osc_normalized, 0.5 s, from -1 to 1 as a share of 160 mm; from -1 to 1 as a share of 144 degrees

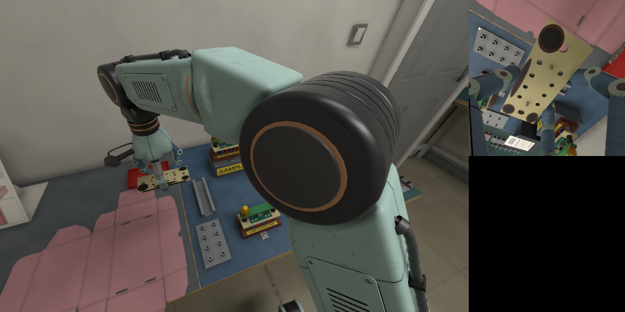R 457 244 230, 0 0 -100, 100 1 0, 63, tips 0 -43 145, 31 20 144, -31 20 145. Base. Camera 62 182 611, 70 -26 -67, -34 -94 0

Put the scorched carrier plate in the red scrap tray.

[0.035, 0.040, -0.010, 0.002, 0.001, 0.000, 0.33, 0.000, 0.000, 0.000, 0.000, 0.000, 0.000, 0.000, 0.000, 0.000, 0.000, 0.000, 0.000]
